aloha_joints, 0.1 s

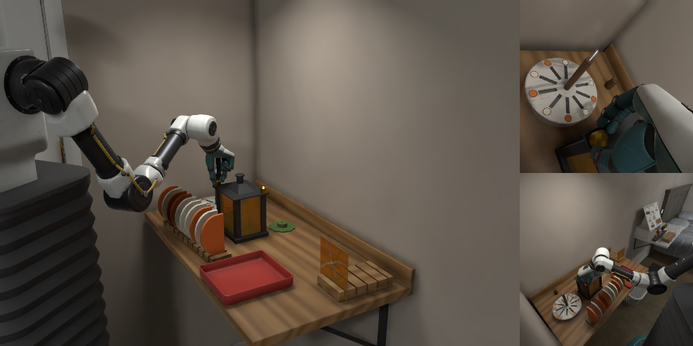R joints 24 4 94 4 -82 -1, 558 -257 175, -1 -1 -100, 100 2 -1, 23, tips 15 28 124, 24 66 125, 6 66 125, -10 41 62, -22 40 56. Torso joints 450. Base. Camera -753 -986 666, 87 38 -30, 40 -92 -1
[0.423, 0.077, 1.644, 0.077, -1.426, -0.015, 0.24, 0.015, 0.028, 0.124, 0.024, 0.066, 0.125, 0.006, 0.066, 0.125, -0.010, 0.041, 0.062, -0.022, 0.040, 0.056, 0.450, 0.000, 0.000, 0.000]

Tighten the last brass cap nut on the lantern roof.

[0.470, 0.210, 1.602, 0.484, -1.489, -0.404, 0.25, 0.015, 0.027, 0.124, 0.024, 0.066, 0.125, 0.006, 0.066, 0.126, -0.010, 0.041, 0.064, -0.021, 0.039, 0.060, 0.450, 0.000, 0.000, 0.000]
